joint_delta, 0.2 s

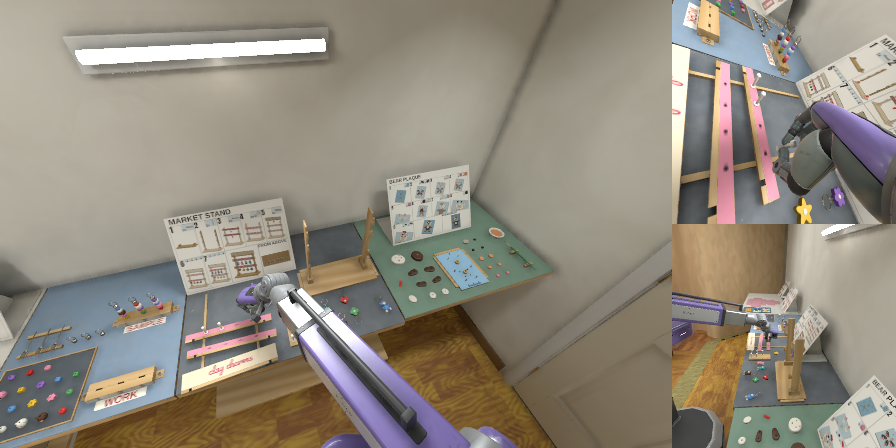R joints -40 76 91 27 -45 -43, 514 472 50, -2 4 -100, 36 93 3, 0, tips 17 38 104, 20 54 103, 7 33 73, -8 29 66, -17 31 58. Torso joints 689. Base. Camera 63 175 877, 74 2 -67, 2 -100 0

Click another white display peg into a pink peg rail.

R455492517454525555500t501506496i501494496m500500498r500500498l501500500
